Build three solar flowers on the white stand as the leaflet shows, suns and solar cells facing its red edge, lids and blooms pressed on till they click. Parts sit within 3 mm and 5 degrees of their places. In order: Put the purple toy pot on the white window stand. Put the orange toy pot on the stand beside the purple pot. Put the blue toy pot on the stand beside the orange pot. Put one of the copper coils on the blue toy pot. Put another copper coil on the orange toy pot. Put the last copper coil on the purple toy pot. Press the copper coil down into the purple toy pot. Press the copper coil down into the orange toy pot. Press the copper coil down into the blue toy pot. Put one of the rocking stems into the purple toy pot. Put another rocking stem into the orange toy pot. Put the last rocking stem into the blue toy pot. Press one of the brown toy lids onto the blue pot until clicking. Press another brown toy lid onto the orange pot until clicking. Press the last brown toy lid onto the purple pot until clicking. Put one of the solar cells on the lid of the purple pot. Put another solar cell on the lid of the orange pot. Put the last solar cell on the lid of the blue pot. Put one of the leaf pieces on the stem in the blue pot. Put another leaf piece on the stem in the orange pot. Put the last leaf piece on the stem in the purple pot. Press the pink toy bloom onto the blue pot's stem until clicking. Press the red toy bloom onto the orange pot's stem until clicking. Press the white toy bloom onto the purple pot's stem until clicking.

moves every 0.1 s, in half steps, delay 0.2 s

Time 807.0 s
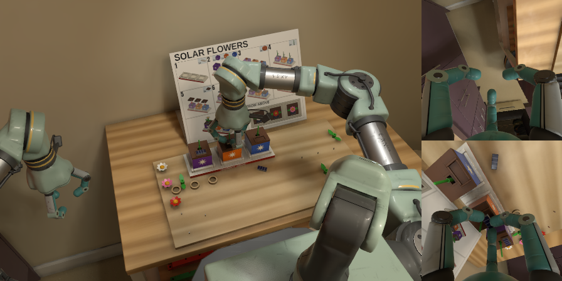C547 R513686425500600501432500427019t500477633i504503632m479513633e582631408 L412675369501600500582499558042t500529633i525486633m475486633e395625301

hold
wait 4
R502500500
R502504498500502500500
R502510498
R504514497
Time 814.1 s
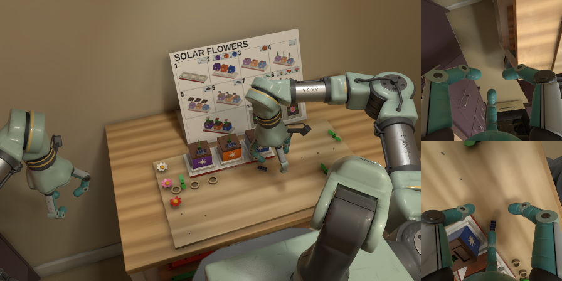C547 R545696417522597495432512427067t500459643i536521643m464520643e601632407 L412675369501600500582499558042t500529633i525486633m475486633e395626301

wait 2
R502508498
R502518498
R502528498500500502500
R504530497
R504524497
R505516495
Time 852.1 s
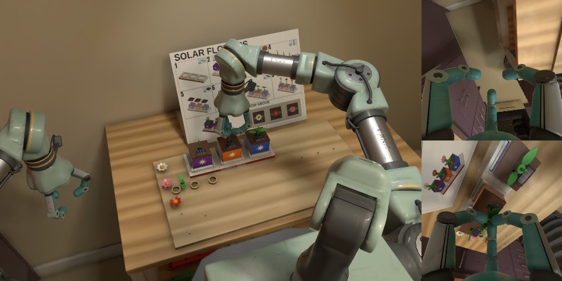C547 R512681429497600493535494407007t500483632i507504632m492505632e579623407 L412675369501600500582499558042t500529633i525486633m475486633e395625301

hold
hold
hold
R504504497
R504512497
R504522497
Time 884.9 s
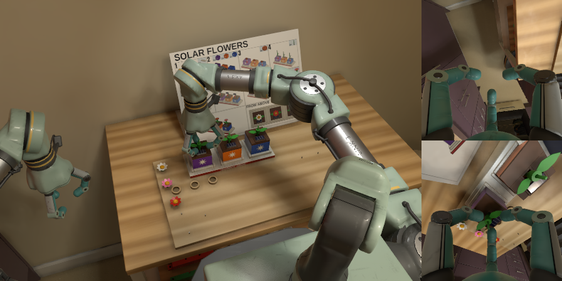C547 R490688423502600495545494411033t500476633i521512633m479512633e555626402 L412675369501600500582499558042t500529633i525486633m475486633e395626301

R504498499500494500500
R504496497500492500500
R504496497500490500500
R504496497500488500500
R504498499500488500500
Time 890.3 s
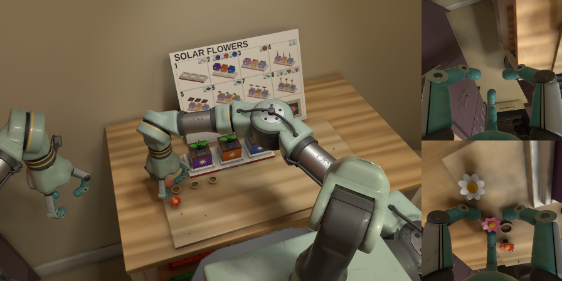C547 R466708404500600500584500446042t500471633i525514633m475514633e535638393 L412675369501600500582499558042t500529633i525486633m475486633e395626301

Rt500507500i495497500m505497500
hold
Rt500504500i495497500m505497500
Ri495497500m505497500
Rt500502500i495497500m505497500
Rt500503500i495497500m505497500
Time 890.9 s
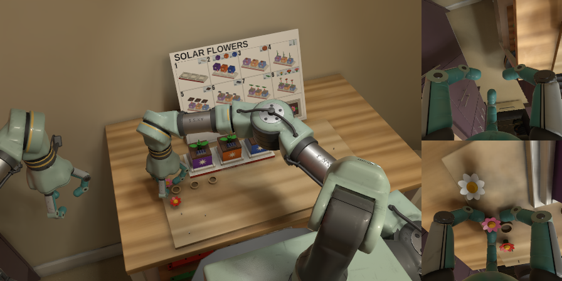C547 R466708404500600500584500446029t500478633i519511633m481511633e535638393 L412675369501600500582499558042t500529633i525486633m475486633e395626301

Rt500504500i495497500m505497500
Rt500504500i495497500m505497500
Rt500504499i495497499m505497499
Rt500505499i495497499m505497499
Rt500505500i495497500m505497500
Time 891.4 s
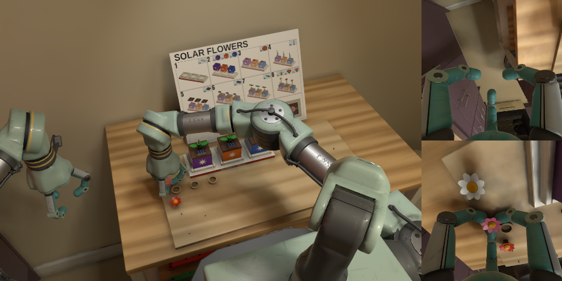C547 R466708404500600500584500446016t500482633i513507633m487507633e535638393 L412675369501600500582499558042t500529633i525486633m475486633e395626301

Rt500500499i499500499m501500499
Rt500501498i496498497m503498497
Rt500503496i494497494m506496494
Rt500505497i493496494m507496495
hold
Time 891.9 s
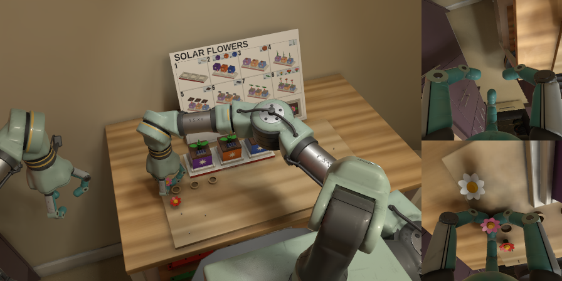C547 R466708404500600500584500446009t500485632i509505633m490506633e535638393 L412675369501600500582499558042t500529633i525486633m475486633e395625301

Rt500504498i494497496m505497496
hold
Ri495497497
hold
hold
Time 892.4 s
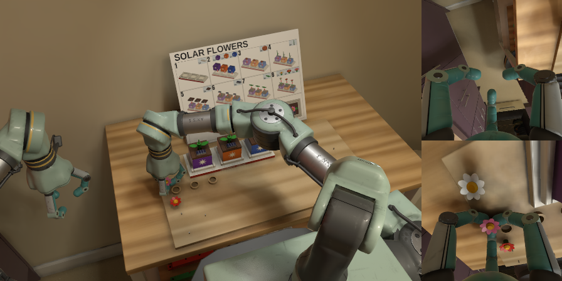C547 R466708404500600500584500446007t500486631i508505631m491505631e535638393 L412675369501600500582499558042t500529633i525486633m475486633e395625301

R504484499t500506496i491495493m508495494
R506470501t500508495i489493491m510494492
R517444505500498500500
R530426509500494500500i490494492e524462512
R548412520500488500500t500508495m510494493
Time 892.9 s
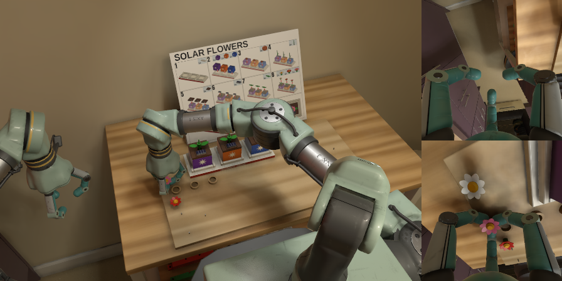C547 R466706404500600500584500446006t500486631i508504631m492505631e536636393 L412675369501600500582499558042t500529633i525486633m475486633e395626301

R566410529500484500500
R582418541500480500500
R593428545500478500500
R599440548500476500500
R604448549500476500500
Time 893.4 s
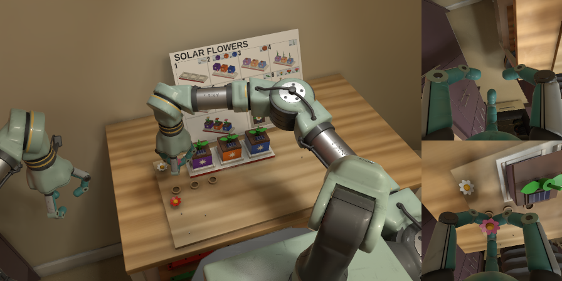C547 R478688410500600500589500455006t500486631i508504631m492505631e550624399 L412675369501600500582499558042t500529633i525486633m475486633e395625301

R606456551500474500500
R608460553500474498500
R608466553500472498500
R608470553500474498500
R611478554500472500500
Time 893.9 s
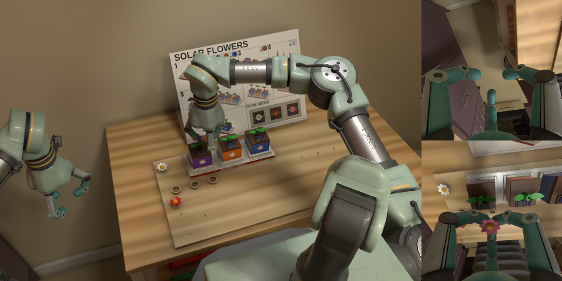C547 R500678421500600500596500473006t500486631i508504631m492505631e571616404 L412675369501600500582499558042t500529633i525486633m475486633e395625301

R611482554500474500500
R608494553500474500500
R597502546500476498500
R577510536500480498500i491493493m509493493
R553512524500486500500
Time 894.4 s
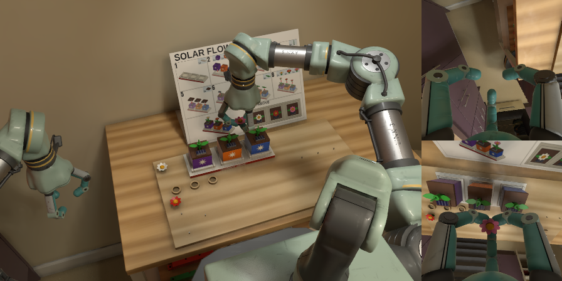C547 R524675433500600500600500493006t500486631i508504631m492505631e590614404 L412675369501600500582499558042t500529633i525486633m475486633e395625301

R529510513
R513504504500498500500
hold
hold
R502498498
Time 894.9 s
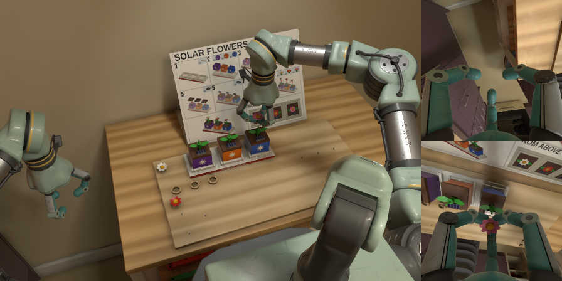C547 R532677437500600500600500501006t500486631i508504631m492504631e595615404 L412675369501600500582499558042t500529633i525486633m475486633e395625301

hold
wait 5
R504502497500502500500
R506506499502504502500
R506514499503508504500
R506516499505510503500
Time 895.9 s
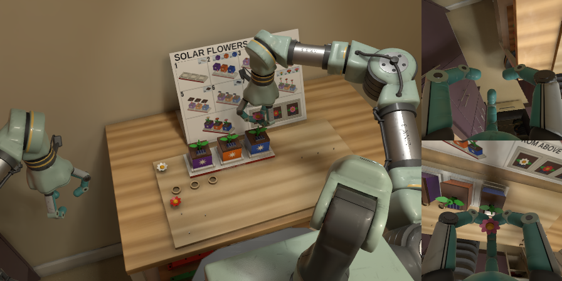C547 R532678437501600500600499500006t500486631i508504631m492504631e595615404 L412675369501600500582499558042t500529633i525486633m475486633e395625301

R506518499505510503500
R506516499504508501500
R506512499
R504508499
R504506497
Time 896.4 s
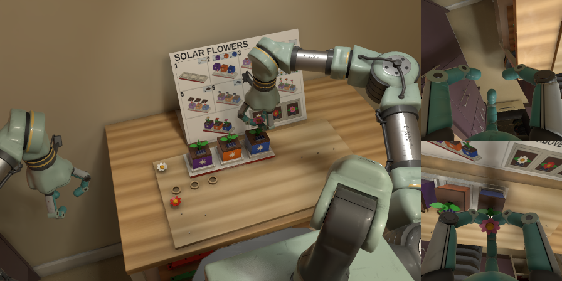C547 R533681438499600503600501494006t500486631i508504631m492504631e597617405 L412675369501600500582499558042t500529633i525486633m475486633e395625301

R502504498t500509494m508492493
R502504498
R502504498
hold
R504502497
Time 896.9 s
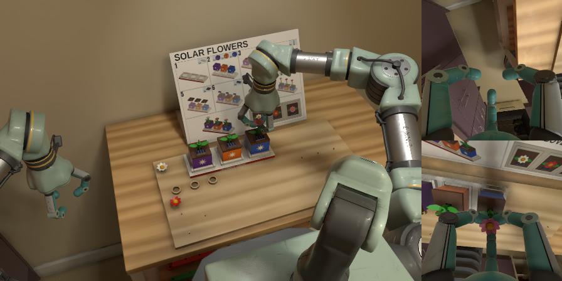C547 R533683438499600503600501493006t500486631i508504631m492504631e597618405 L412675369501600500582499558042t500529633i525486633m475486633e395625301

hold
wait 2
R502500498
R502502498
R502506500500498500500
R502508500
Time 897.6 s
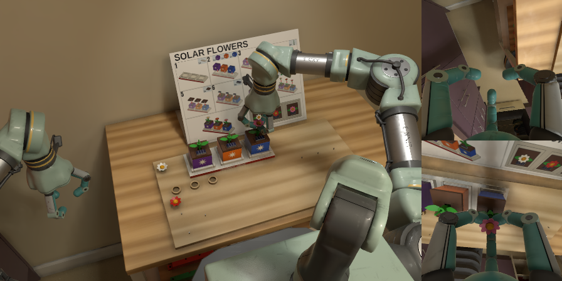C547 R533684438499600503600501493006t500486631i508504631m492504631e598619405 L412675369501600500582499558042t500529633i525486633m475486633e395625301

R504508499
R504508497500498502500
R504510497
R504510497500496500500
hold
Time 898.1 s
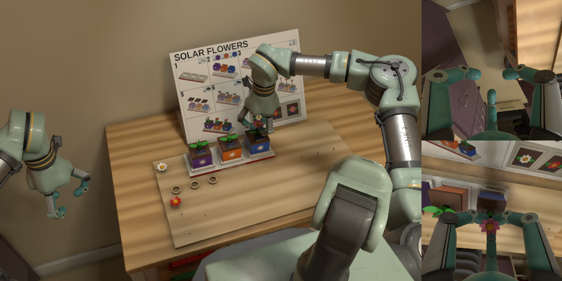C547 R533685438498600503600502495005t500486631i508504631m492504631e598620406 L412675369501600500582499558042t500529633i525486633m475486633e395625301

hold
hold
R504504499
R504502499i492493494m508494494
R504498499
R504496497t500507496i494495496m507495496
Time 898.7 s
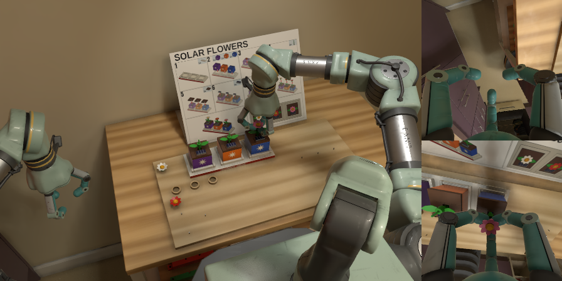C547 R533685438498600504600502496005t500486631i508504630m492504630e598620406 L412675369501600500582499558042t500529633i525486633m475486633e395625301

Rt500502499i498498499m503498499
Rt500499500i500500499m500500499
Rt500498499i501501499m498501499
Rt500497499i502501499m497501499
Rt500496500i503502500m497502500
Rt500487502i515509501m487508501
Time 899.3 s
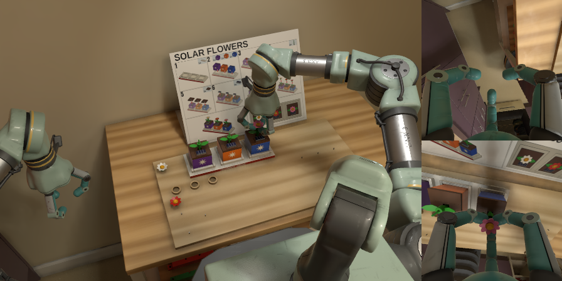C547 R533685438499600503600501496009t500484631i509505631m490505630e598620405 L412675369501600500582499558042t500529633i525486633m475486633e395625301

Rt500486503i516509502m485509502
Rt500491502
Ri506504501
hold
Rt500500499i501501500
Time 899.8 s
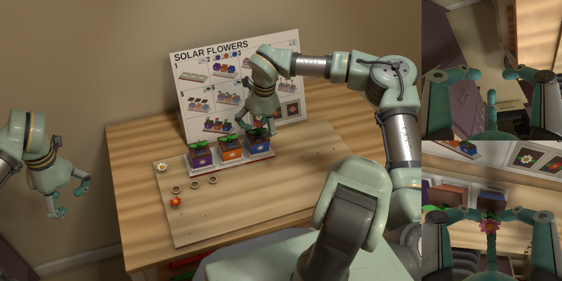C547 R533685438499600503600501496040t500470633i524513632m477513632e598620405 L412675369501600500582499558042t500529633i525486633m475486633e395625301

Rm500501500
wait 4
R500498498
hold
R498498498
hold
R500498498
